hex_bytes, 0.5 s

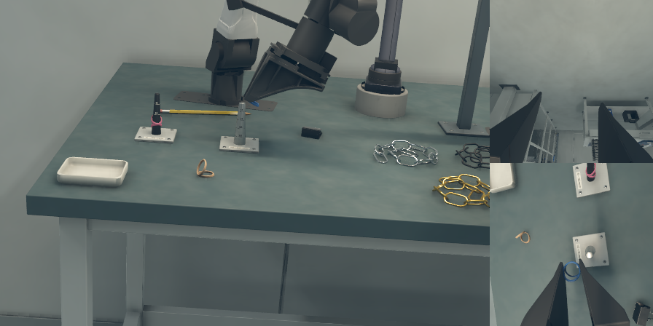R 30 315 1132, -40 91 -12, -3 11 99, 21. L 472 296 771, -5 89 -46, 97 -7 -23, 75. Camera 412, 2 36 93, 100 -7 0

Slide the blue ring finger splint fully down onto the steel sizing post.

8A58F97B287D92B485C38800800800800800800000
